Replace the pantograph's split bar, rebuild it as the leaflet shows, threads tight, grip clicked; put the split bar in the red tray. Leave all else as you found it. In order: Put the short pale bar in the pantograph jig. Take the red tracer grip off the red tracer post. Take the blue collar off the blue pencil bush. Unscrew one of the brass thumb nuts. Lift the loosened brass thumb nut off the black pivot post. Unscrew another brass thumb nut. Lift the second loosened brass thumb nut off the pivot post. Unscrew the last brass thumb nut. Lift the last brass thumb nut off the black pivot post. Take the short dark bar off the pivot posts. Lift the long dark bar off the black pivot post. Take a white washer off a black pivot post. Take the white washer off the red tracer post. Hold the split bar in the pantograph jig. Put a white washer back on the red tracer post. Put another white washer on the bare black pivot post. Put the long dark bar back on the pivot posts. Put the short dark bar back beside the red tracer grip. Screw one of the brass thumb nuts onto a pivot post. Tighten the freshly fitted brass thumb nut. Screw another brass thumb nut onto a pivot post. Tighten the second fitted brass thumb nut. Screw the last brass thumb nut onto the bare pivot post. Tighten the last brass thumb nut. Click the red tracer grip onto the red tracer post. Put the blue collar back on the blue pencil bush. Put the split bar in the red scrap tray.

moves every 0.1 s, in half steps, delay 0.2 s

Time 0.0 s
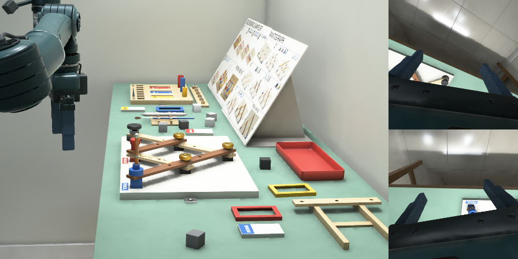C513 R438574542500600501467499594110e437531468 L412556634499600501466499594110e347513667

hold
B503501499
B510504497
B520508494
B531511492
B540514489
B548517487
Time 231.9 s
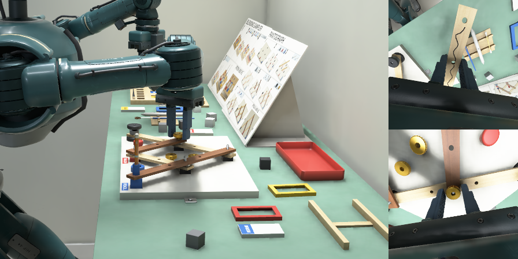C513 R492596634500600501413500548032e492541559 L467572704499600501556500583024e404547731

R500500500
R500500500500500500500
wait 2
R500500500500548500488
R500500500500598500500
R500500500500614500500
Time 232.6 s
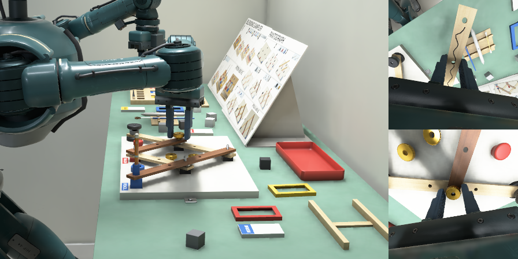C513 R492596634500600501406499534031e492542559 L467572704499600501556500583024e404547731

R500500500500614500500
R500500500500616500500e498488501
R500500500500618500500
R500500500500616500500
R500500500500616500500
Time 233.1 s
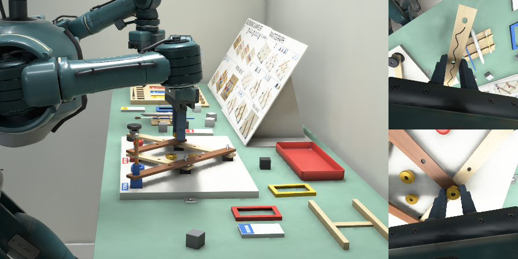C513 R492596634500600500485500599025e492540559 L467572704499600501556500583024e404547731

R500500500500616500500
R500500500502616499500
R500500500502614499500e497482500
R500500500500618500500
R501500502500618500500
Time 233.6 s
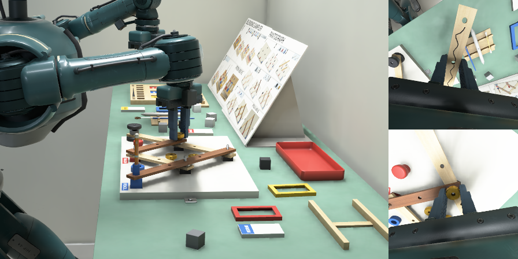C513 R492596634500600500580500560025e491538559 L467572704499600501556500583024e404547731

R500500500502616499500
R500500500502614499500
R502500499500614500500
R503500500500616500500
R502500499499618498500
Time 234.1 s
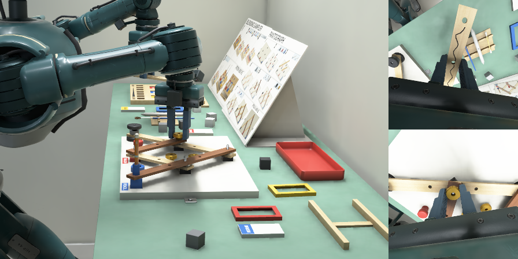C513 R492596634500600501590501457025e491534559 L467572704499600501556500583024e404547731

R500500500499616498500
R502500499499616498500e492476506
R502500499500614500500
R502500499500616500500
R502500499499616498500
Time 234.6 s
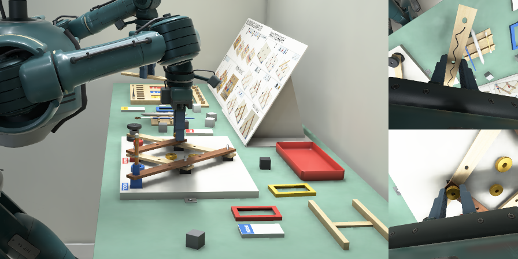C513 R492596634500600501504501400025e489529560 L467572704499600501556500583024e404547731

R502502499497616500500
R502502499500616500500
R502502499500608500500
R502502499500566500500
R502502499499524498500
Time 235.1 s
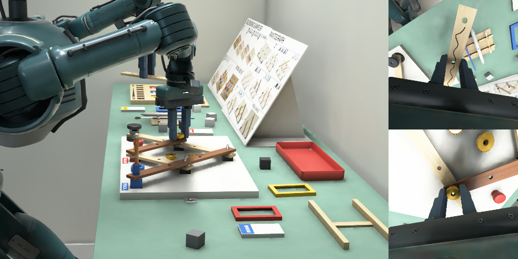C513 R492596634500600501414500450025e487524561 L467572704499600501556500583024e404547731

hold
R502500499500500500500
R502500499500492500510
R502500499500452500507
R500500500500408500500
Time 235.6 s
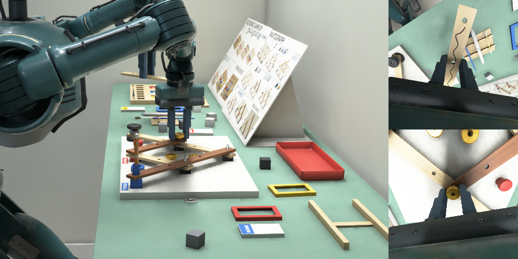C513 R492596634499600501405500468025e486522562 L467572704499600501556500583024e404547731

R498500501500388500500
R498502501500388500500
R500500500500386500500
R500500500500386500500
R500500500500386500500
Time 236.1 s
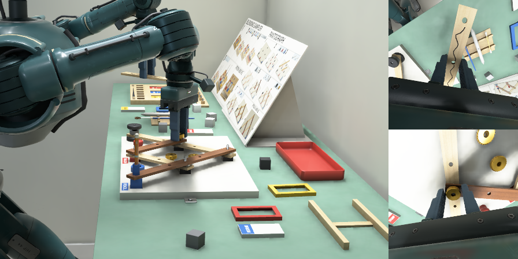C513 R492597634500600500464500407032e488527561 L467572704499600501556500583024e404547731

R500500500500386500500
R500500500500386500500
R498500501500384500500
R500500500500386500500
R500500500500386500500
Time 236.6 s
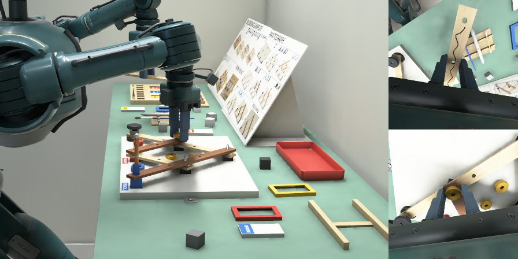C513 R492596634500600500564500424032e490532560 L467572704499600501556500583024e404547731

R500500500500386500500
R500500500500386500500
R500500500500386500500
R500500500500388500500
R500500500500386500500
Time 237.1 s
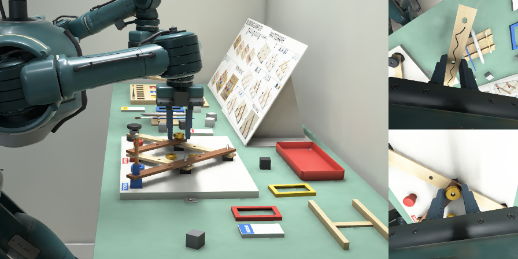C513 R492596634500600500598500520032e491536559 L467572704499600501556500583024e404547731

R500500500500386500500
R500500500500386500500
R500500500498386501500
R500500500498386501500
R498500501500394500500
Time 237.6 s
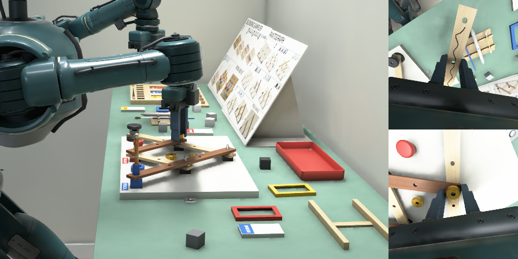C513 R492596634500600501530499596032e492539559 L467572704499600501556500583024e404547731

R500500500500434500500
R500500500500476500500
hold
hold
R500500500500546500468
